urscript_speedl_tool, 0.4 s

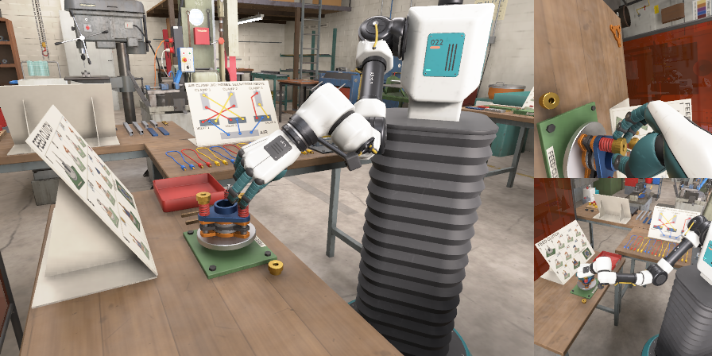R -39 250 610, -50 79 36, -58 0 -81, 18, tips 12 29 124, 25 59 125, 6 64 125, -10 43 56, -22 42 50. Base. Camera 373, 0 33 95, 100 -1 0

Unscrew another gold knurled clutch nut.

speedl(in_tool([0.000, 0.000, 0.000, 0.00, 0.00, 0.00]), a=5)
rq_move(196)
set_thumb([0.003, -0.092, 0.035])
set_index([0.011, 0.045, 0.015])
set_middle([0.001, 0.053, 0.021])
set_ring([0.000, 0.000, 0.000])
set_little([0.000, 0.000, 0.000])
set_base([0.000, 0.000, 0.000])
